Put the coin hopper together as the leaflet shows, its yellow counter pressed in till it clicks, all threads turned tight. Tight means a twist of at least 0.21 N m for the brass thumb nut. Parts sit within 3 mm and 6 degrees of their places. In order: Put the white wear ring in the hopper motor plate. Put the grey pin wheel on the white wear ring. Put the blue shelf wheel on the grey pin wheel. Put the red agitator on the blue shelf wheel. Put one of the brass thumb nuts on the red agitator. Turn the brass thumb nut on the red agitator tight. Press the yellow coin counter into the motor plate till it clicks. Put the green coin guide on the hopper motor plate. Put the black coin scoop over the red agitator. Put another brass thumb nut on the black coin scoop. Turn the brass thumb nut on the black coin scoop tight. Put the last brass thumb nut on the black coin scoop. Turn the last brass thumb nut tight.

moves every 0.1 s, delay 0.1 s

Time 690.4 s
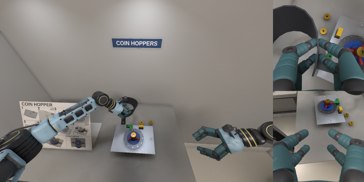C539 R568610296422562512515500599037t519473631i519527631m481527631r481473631e610593215 L484629350557580518525504403000t519504630i519492630m481492630r481505630e405584280

L495498474500543499500
L495498474500543500500
L495499473500543500500
L495499473500542500500
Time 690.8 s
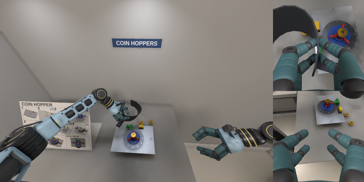C539 R568610296423562512515500599037t519473631i519527631m481527631r481473631e610593214 L483629341559580488476504403000t519504630i519492630m481492630r481505630e409584283

L495500472500542500500e521492514
L495500471500542500500e521492513
L494501470499543500500e521493511
L494504468499543500500e520496509
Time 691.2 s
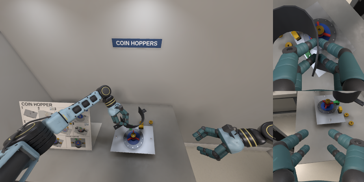C539 R568610296423562512515500599037t519473631i519527631m481527631r481473631e610593214 L481629332546580462433504426000t519504630i519492630m481492630r481505630e415582287

L494511466499543500500e519499507
L495517467500540500500
L496523474500529500500
L497525483
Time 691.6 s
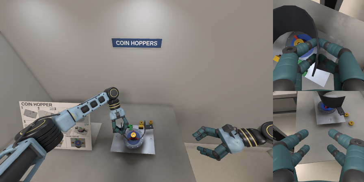C539 R568610296423562512515500599037t519473631i519527631m481527631r481473631e610593214 L478632320522580445406504467000t519504630i519492630m481492630r481505630e421581289

L497519491500506500500
L498510496
hold
hold
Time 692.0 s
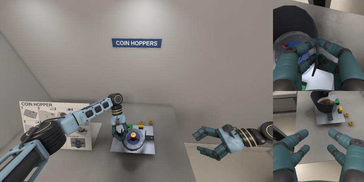C539 R568610296423562512515500599037t519473631i519527631m481527631r481473631e610593214 L478639316515580442402504480000t519504630i519492630m481492630r481505630e422584289

Lm500546445
hold
L499501499499500498500
L497503499499499496500
L497505499499499495500
